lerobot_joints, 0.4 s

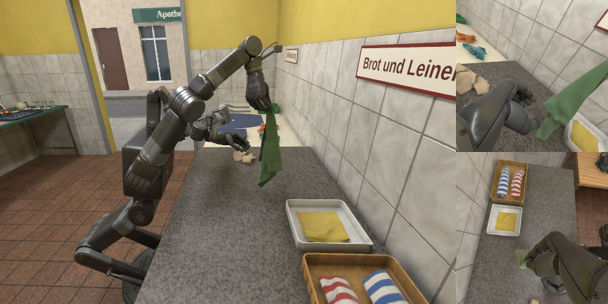R joints 156 0 -128 32 -49 115 -35, 558 -116 404, 50 33 -80, -34 -78 -53, 0, tips 15 42 124, 22 50 126, 6 50 126, -13 47 121, -28 49 109. L joints 116 14 -82 127 44 -115 173, 472 -28 201, 70 -54 -47, -61 -79 -1, 34, tips 15 -22 124, 21 -72 126, 4 -71 126, -12 -72 121, -28 -74 109. Torso joints 171. Base. Camera 381 -968 604, 1 91 -41, 100 -3 -3
{"right_j1.pos": 155.9, "right_j2.pos": -0.2, "right_j3.pos": -128.0, "right_j4.pos": 32.3, "right_j5.pos": -48.7, "right_j6.pos": 115.3, "right_j7.pos": -34.7, "right_grip.pos": 0, "right_thumb_x.pos": 14.9, "right_thumb_y.pos": 42.4, "right_thumb_z.pos": 124.1, "right_index_x.pos": 21.6, "right_index_y.pos": 49.9, "right_index_z.pos": 125.5, "right_middle_x.pos": 5.8, "right_middle_y.pos": 49.7, "right_middle_z.pos": 126.0, "right_ring_x.pos": -12.6, "right_ring_y.pos": 47.0, "right_ring_z.pos": 121.4, "right_little_x.pos": -28.0, "right_little_y.pos": 49.1, "right_little_z.pos": 109.5, "left_j1.pos": 116.2, "left_j2.pos": 13.7, "left_j3.pos": -81.7, "left_j4.pos": 126.9, "left_j5.pos": 43.5, "left_j6.pos": -115.2, "left_j7.pos": 172.6, "left_grip.pos": 36, "left_thumb_x.pos": 15.3, "left_thumb_y.pos": -22.2, "left_thumb_z.pos": 124.1, "left_index_x.pos": 21.2, "left_index_y.pos": -71.6, "left_index_z.pos": 125.5, "left_middle_x.pos": 4.1, "left_middle_y.pos": -71.5, "left_middle_z.pos": 125.7, "left_ring_x.pos": -12.4, "left_ring_y.pos": -72.2, "left_ring_z.pos": 121.5, "left_little_x.pos": -27.9, "left_little_y.pos": -74.2, "left_little_z.pos": 109.5, "t1.pos": 171.4, "forward.pos": 0.0, "left.pos": 0.0, "turn_left.pos": 0.0}

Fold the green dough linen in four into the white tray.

{"right_j1.pos": 155.9, "right_j2.pos": -0.2, "right_j3.pos": -128.0, "right_j4.pos": 32.3, "right_j5.pos": -48.7, "right_j6.pos": 115.3, "right_j7.pos": -34.6, "right_grip.pos": 0, "right_thumb_x.pos": 19.8, "right_thumb_y.pos": 76.6, "right_thumb_z.pos": 105.3, "right_index_x.pos": 18.4, "right_index_y.pos": 28.7, "right_index_z.pos": 114.8, "right_middle_x.pos": 5.0, "right_middle_y.pos": 38.9, "right_middle_z.pos": 119.9, "right_ring_x.pos": -12.6, "right_ring_y.pos": 47.5, "right_ring_z.pos": 121.3, "right_little_x.pos": -27.5, "right_little_y.pos": 49.5, "right_little_z.pos": 109.4, "left_j1.pos": 116.2, "left_j2.pos": 13.7, "left_j3.pos": -81.7, "left_j4.pos": 127.0, "left_j5.pos": 43.6, "left_j6.pos": -115.1, "left_j7.pos": 172.6, "left_grip.pos": 36, "left_thumb_x.pos": 15.4, "left_thumb_y.pos": -22.0, "left_thumb_z.pos": 124.2, "left_index_x.pos": 21.2, "left_index_y.pos": -71.6, "left_index_z.pos": 125.5, "left_middle_x.pos": 4.2, "left_middle_y.pos": -71.6, "left_middle_z.pos": 125.8, "left_ring_x.pos": -12.4, "left_ring_y.pos": -72.2, "left_ring_z.pos": 121.5, "left_little_x.pos": -27.9, "left_little_y.pos": -74.0, "left_little_z.pos": 109.5, "t1.pos": 171.5, "forward.pos": 0.0, "left.pos": -0.1, "turn_left.pos": 0.0}
